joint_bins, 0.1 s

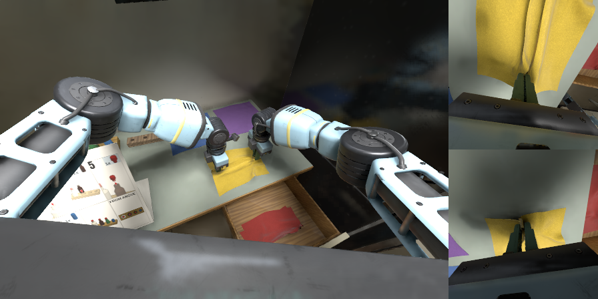R joints 92 6 -107 45 -87 68 -78, 590 -96 826, 0 0 -100, -88 -47 0, 8. L joints 105 10 -125 76 101 -56 1, 501 67 838, -1 0 -100, -88 -47 1, 2. Torso joints 488. Base. Head 5 50. Camera 129 7 1406, 64 6 -77, 9 -100 0

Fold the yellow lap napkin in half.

132 131 129 134 128 131 131 11 131 130 130 132 128 126 129 2 128 128 128 128 128 128
